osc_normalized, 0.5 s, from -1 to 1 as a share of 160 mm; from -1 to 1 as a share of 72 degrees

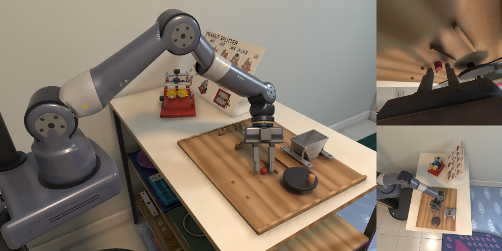R 514 -316 877, -42 -45 -79, 73 -69 1, 31. Base. Camera -72 -687 1423, 54 67 -51, 76 -65 -3

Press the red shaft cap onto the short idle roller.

[0.004, -0.004, -0.024, 0.000, 0.000, 0.000, 0.99, 0.000, 0.000, 0.000]
